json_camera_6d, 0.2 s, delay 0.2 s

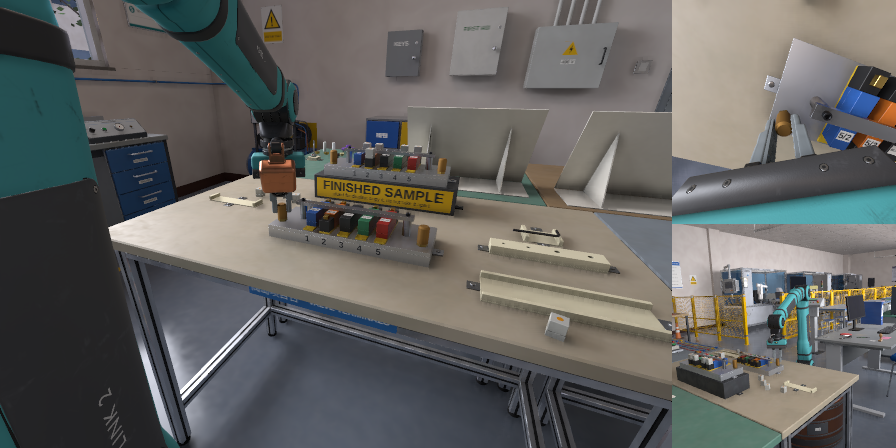R -125 -40 706, 0 92 40, 99 -6 14, 21. Base. Camera 1107, 1 -92 -39
{"arm": {"position": [-0.125, -0.040, 0.706], "rotation": [-0.150, -0.393, 0.907, 0.989, -0.056, 0.139], "gripper": 0.021}, "base": [0.000, 0.000, 0.000]}

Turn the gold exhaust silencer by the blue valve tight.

{"arm": {"position": [-0.125, -0.042, 0.705], "rotation": [-0.151, -0.393, 0.907, 0.989, -0.057, 0.140], "gripper": 0.036}, "base": [0.000, 0.000, 0.000]}
